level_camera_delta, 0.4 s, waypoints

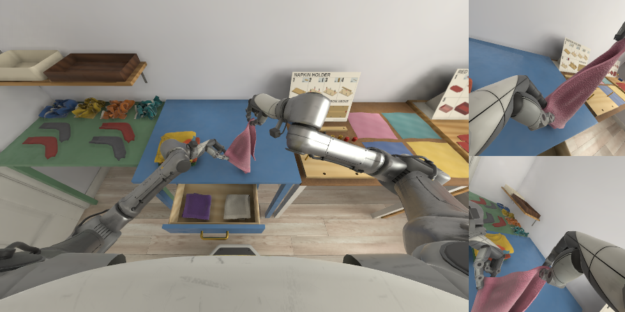R 61 391 443, -23 92 32, -57 -39 73, 0, tips 17 42 133, 18 58 134, 7 48 68, -11 47 60. L -35 573 411, 80 55 -22, -16 -15 -97, 0, tips 17 -42 134, 18 -59 135, 7 -48 67, -11 -47 60. Base. Head 0 54. Camera 1500, 0 81 58, 100 0 0

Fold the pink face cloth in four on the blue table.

R504505495502513501500t501513495i502486494m500499500r500500500 L469480499516495520500t501484494i503516493r500500500 B500500500
